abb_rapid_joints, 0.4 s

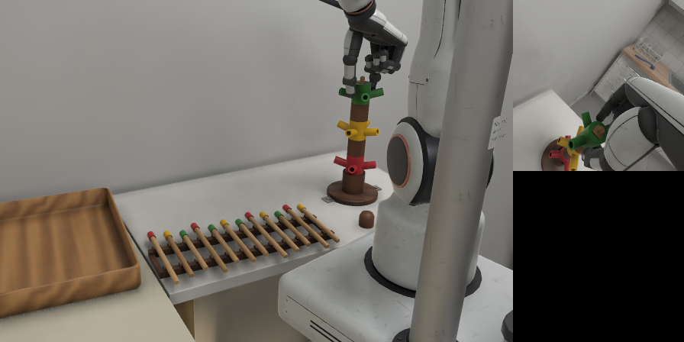R joints 30 1 115 -55 54 68, 486 -346 280, 7 0 -100, 7 -100 1, 36, tips 21 27 176, 21 106 178, 9 62 102, -14 57 90, -31 56 79. Torso joints 539. Base. Camera -327 658 617, 70 -59 -40, -64 -77 2
MoveAbsJ [29.5,1.2,114.6,-55.5,54.2,68.0], vmax, fine, tool0;
g_MoveTo 36.0;
Set_thumb [21.4,27.0,176.4];
Set_index [21.1,106.1,178.2];
Set_middle [9.2,62.5,101.9];
Set_ring [-13.9,57.3,89.6];
Set_little [-31.0,56.1,79.3];
Set_torso [538.6];
Set_base [0.0,0.0,0.0];

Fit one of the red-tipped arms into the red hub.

MoveAbsJ [29.5,0.9,114.4,-55.3,54.6,67.5], vmax, fine, tool0;
Set_thumb [21.4,27.1,176.4];
Set_index [21.2,105.9,177.5];
Set_middle [9.2,62.0,105.0];
Set_ring [-13.9,57.5,93.9];
Set_little [-29.8,56.1,81.7];
Set_base [-0.1,0.0,0.0];
